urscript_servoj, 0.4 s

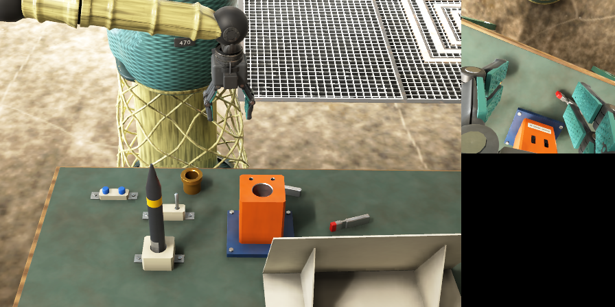R joints 117 26 76 117 112 78 -88, 573 56 194, 0 0 -100, 11 99 0, 80. Torso joints 551. Base. Camera 1971 -218 1201, -77 15 -62, 19 98 0
servoj([2.0462, 0.4465, 1.3306, 2.0360, 1.9469, 1.3650, -1.5333])
rq_move(73)
set_torso([0.551])
set_base([0.000, 0.000, 0.0000])

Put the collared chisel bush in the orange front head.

servoj([2.0003, 0.5660, 1.2443, 2.0529, 1.8533, 1.3341, -1.5803])
